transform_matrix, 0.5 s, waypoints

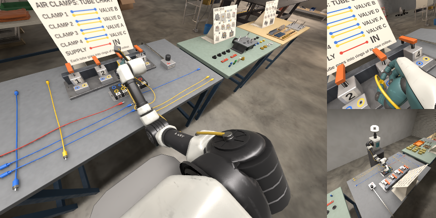R 717 -199 94, 59 52 -61, 69 -72 6, 2, tips 18 34 106, 19 58 108, 6 45 62, -10 43 56, -22 42 50. Base. Camera 103 -49 503, 43 -38 -82, -59 -80 6
matrix: 0.411 0.691 0.594 0.717 0.461 -0.720 0.519 -0.199 0.786 0.061 -0.615 0.094; gripper: 0.002; thumb: 0.018 0.034 0.106; index: 0.019 0.058 0.108; middle: 0.006 0.045 0.062; ring: -0.010 0.043 0.056; little: -0.022 0.042 0.050
base: 0.000 0.000 0.000

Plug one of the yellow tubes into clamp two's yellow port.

matrix: 0.391 0.709 0.587 0.740 0.389 -0.705 0.593 -0.121 0.834 -0.003 -0.551 0.083; gripper: 0.000; thumb: 0.019 0.043 0.102; index: 0.020 0.048 0.103; middle: 0.006 0.044 0.063; ring: -0.011 0.043 0.056; little: -0.022 0.041 0.051
base: -0.001 0.000 -0.001
